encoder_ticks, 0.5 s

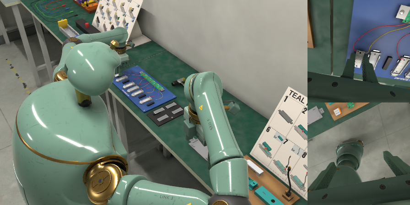R joints 130 54 -78 123 -108 139 -156, 346 -223 329, 0 0 -100, 0 -100 0, 110. L joints 83 79 -86 57 124 -100 17, 396 673 27, -11 -2 -99, 15 -99 0, 17. Torso joints 265. Base. Camera -13 -796 1041, 29 72 -63, 91 -40 -4
3529,2668,1159,3453,823,3633,267,110,2988,2949,1070,2701,3457,915,2241,17,265,0,0,2048

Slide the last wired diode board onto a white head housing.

3529,2668,1159,3453,823,3633,267,110,2991,2969,1079,2731,3479,913,2251,14,265,0,0,2048
